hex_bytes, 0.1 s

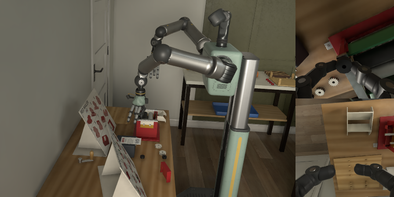R 79 600 2093, 0 100 0, -3 0 -100, 27, tips 0 -23 129, 23 102 129, 0 21 130, -23 102 129. L -8 766 1712, 1 100 0, 52 -1 86, 17, tips 0 17 144, 23 -88 140, 0 -18 146, -23 -89 140. Base. Camera 909, 2 35 94, 100 -6 0

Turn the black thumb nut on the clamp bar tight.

800800800800800800C9A8008008008008008008008008008008008008047FE8027FA800840FB980080080080080D807800800800800800800800800800
